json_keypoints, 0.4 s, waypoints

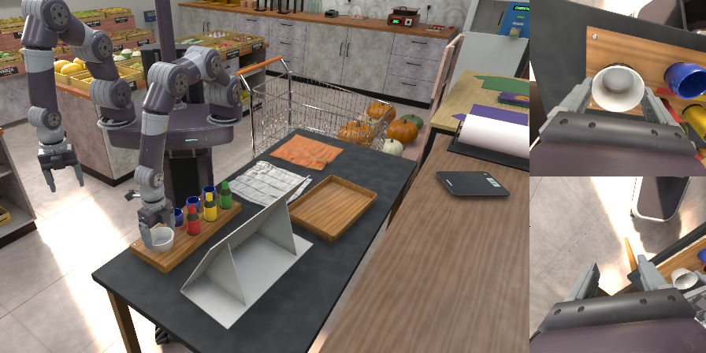R 287 -311 210, 1 0 -100, -33 94 0, 69. L 394 -32 69, 0 0 -100, -77 64 0, 85. Base. Camera 1266 188 836, -84 11 -54, 11 99 2
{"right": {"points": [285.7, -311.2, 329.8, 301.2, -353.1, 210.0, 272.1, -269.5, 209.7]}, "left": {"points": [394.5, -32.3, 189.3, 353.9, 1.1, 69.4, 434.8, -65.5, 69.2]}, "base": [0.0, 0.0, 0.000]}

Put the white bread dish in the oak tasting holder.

{"right": {"points": [285.5, -311.2, 329.9, 301.0, -353.0, 210.0, 271.9, -269.4, 209.8]}, "left": {"points": [393.5, -32.0, 183.6, 357.2, -1.7, 63.5, 430.1, -62.4, 63.6]}, "base": [-0.1, 0.3, 0.000]}
